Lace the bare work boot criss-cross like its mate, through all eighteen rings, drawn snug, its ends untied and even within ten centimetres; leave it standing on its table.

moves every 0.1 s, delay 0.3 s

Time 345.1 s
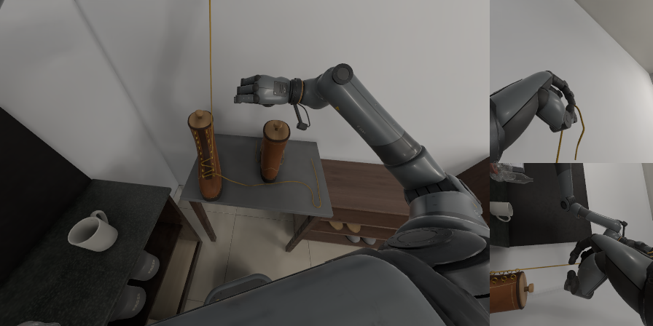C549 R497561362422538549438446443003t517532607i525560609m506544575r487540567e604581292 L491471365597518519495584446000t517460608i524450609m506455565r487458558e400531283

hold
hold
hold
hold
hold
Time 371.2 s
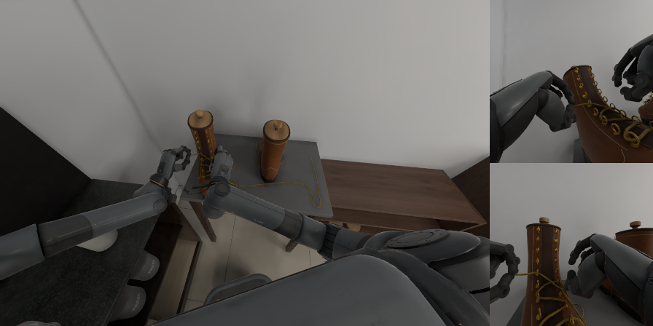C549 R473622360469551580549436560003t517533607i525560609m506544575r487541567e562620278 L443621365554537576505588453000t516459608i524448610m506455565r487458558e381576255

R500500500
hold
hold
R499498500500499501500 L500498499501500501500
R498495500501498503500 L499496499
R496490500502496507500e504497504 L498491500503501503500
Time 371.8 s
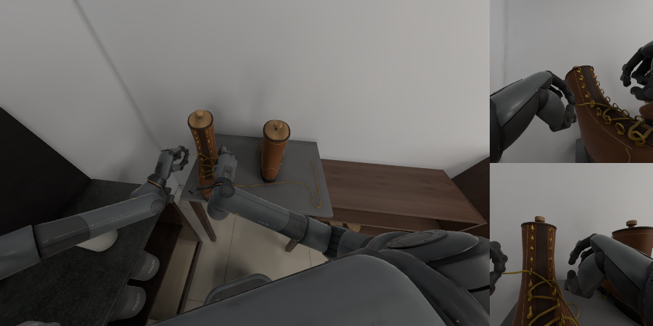C549 R476622360469551580549436560003t517533607i525560609m506544575r487541567e564620277 L442621365554537576505588453000t516459608i524448610m506455565r487458558e381576255

R494485501503494510500 L498484500505502505500
R493482501504493512500 L498478499507502508500
R492481501504492513500 L497473499510502510500
R492480501504491513500 L496470499512503511500e495484500
R492479501503490513500 L497469500513503512500
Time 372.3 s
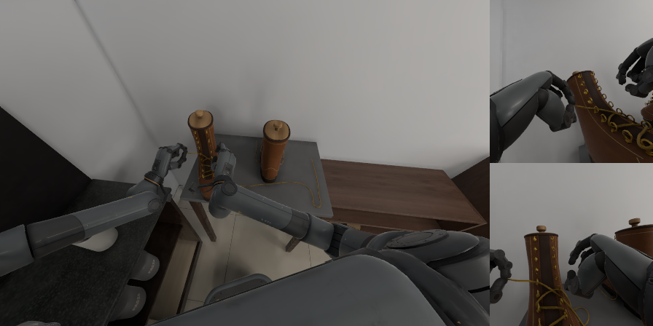C549 R473617360458544579552440561003t517533607i525560609m506544575r487541567e566619279 L441616365553536577499591458000t516459608i524448610m506455565r487458558e380574254

R492480501503490513500 L497468501513503513500
R491480501502491513500 L497469500513503513500
R491479501502491513500 L498469500513504513500
R491480502502490513500 L498468500513504513500
R492480502501489512500 L498468501513503513500
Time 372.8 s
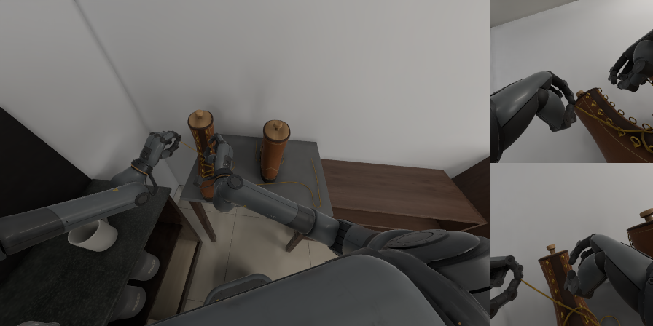C549 R468606361436526573555449566003t517533607i525560609m506544575r487541567e569617280 L439599365549529582476595481000t516459608i524448610m506455565r487458558e377566252

R491480502500489512500 L499467501514503513500e498483500
R491480502500490512500 L499467500514504513500e499482502
R491480502500490512500 L499467500513504513500
R491480502500489511500 L499466501513503513500
R491481502499489511500 L500464501513503513500
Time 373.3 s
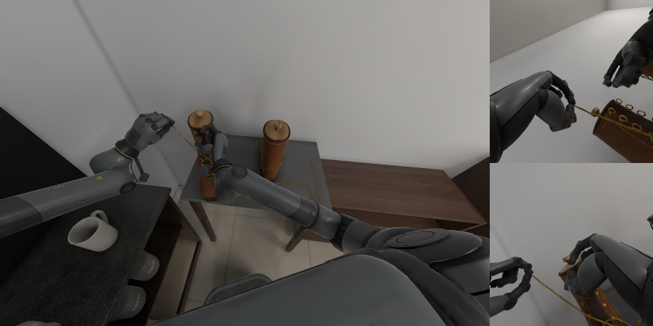C549 R462594362420507559552461576003t517533607i525560609m506544575r487541567e569616283 L438581365549520585452588507000t516459608i524448610m506455565r487458558e375557251

R491480502498489511500 L502462500513504513500
R491479502498488510500 L502460500513504513500
R492481502499489509500 L502463500512503511500
R493485502499491508500 L502468500510502509500
R495490501499494505500 L501477500507502507500e502489503
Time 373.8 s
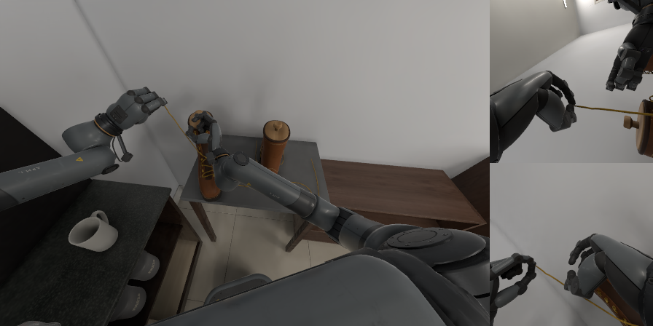C549 R456582362410489542543473586003t517533607i525560609m506544575r487541567e568614287 L439561365550511586434568530000t517459608i524448610m506455565r487458558e375549251

R497494500499497502500 L501487500e502491503
L501495500501500501500
R500499500
L500500500
hold
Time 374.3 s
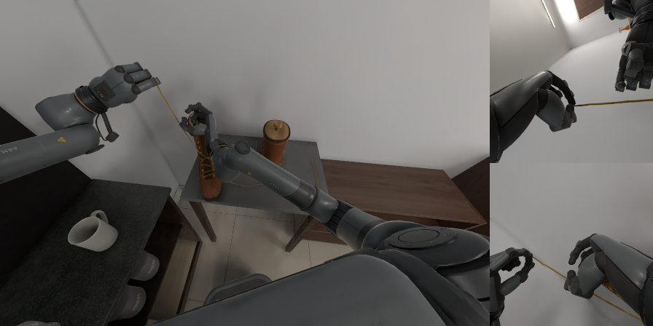C549 R453575363407480531535479591003t517533607i525560609m506544575r487541567e567611292 L440548365552506585427555541000t517459608i524448610m506455565r487458558e375542251

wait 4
R495499501500500501500
R490497503
R484496505500499500500
R481495506500499500500
R482495506
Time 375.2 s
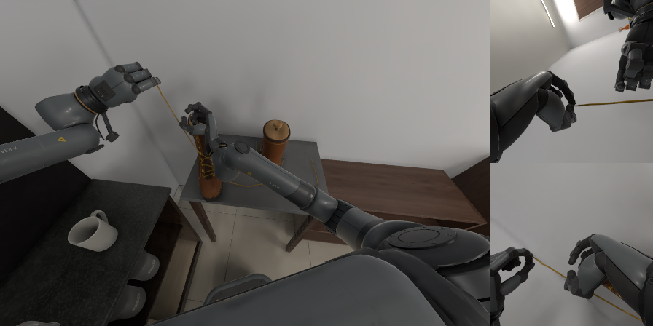C549 R452575363407480531535479591003t517533607i525560609m506544575r487541567e566612292 L440548365552506585427554541000t517459608i524448610m506455565r487458558e375542251

R486496504
R491498503
R495499502
hold
hold
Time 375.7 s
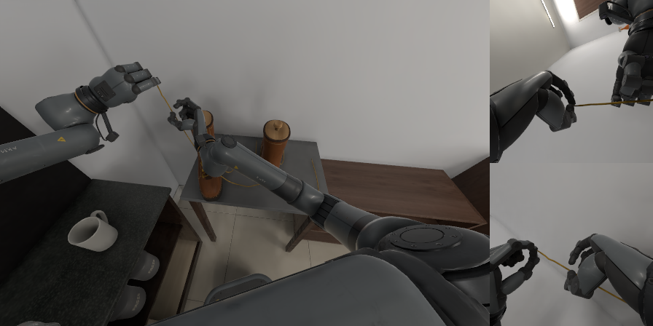C549 R444573366407479530534479591003t517533607i525560609m506544575r487541567e558610296 L440548365552506585427555541000t517459608i524448610m506455565r487458558e375542251

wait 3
Rt500503500i500497500
Rt500505500i500495500
Rt500505500
Rt500504500i500495500
Rt500503500i500495500
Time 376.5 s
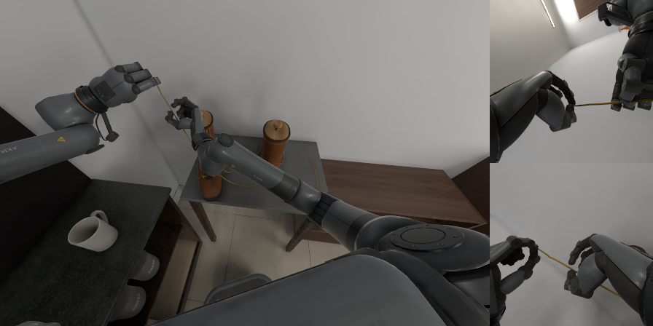C549 R442573367407480530534479591001t517534607i525559609m506544575r487541567e557610297 L440548365552506585427554541000t517459608i524448610m506455565r487458558e375542251

Rt500503500i500495500
Rt500503500i500495499
Rt500505499i500494498
Rt500501499i500498499
Rt501504497i500495497m500500498r500500498
Rt501505497i500494496m500500497r500500497
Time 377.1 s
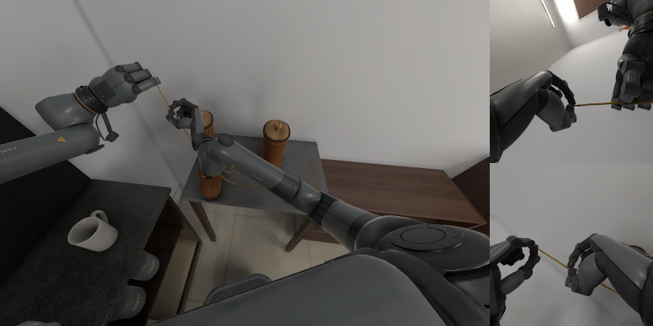C549 R442573367407480530534479591000t517538609i524552610m506544575r487541567e557610297 L440548365552506585427554541000t517459608i524448610m506455565r487458558e375542251

hold
Rm500500497r500500497
R500499500m500500497r500500497
R500498500m500500497
R500497500m500500497r500500497
R500497499m500500497
Rm500500497r500501498
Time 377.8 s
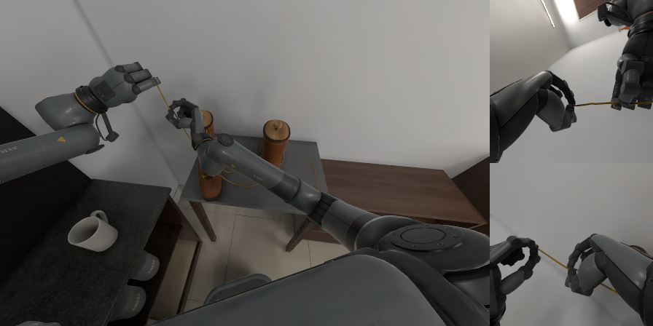C549 R442573367407480530534479591000t517538608i524552610m506544570r487541562e557610297 L440548365552506585427554541000t517459608i524448610m506455565r487458558e375542251

Rm500500497r500501498
Rm500501498
Rr500501499
L500500499501500500500
R500499500 L498501497503500499500
R500498500 L495503493505500497500t501495497
